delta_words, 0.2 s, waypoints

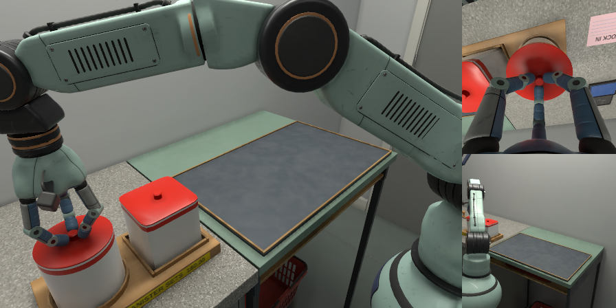R -265 327 355, 1 100 -1, -100 1 1, 16, tips 0 -16 146, 15 8 145, -13 7 145. Base. Camera 1393, -1 48 88, 100 3 0

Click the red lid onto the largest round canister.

R up 3 open 6t500494501i505503500m494504501 B500500500
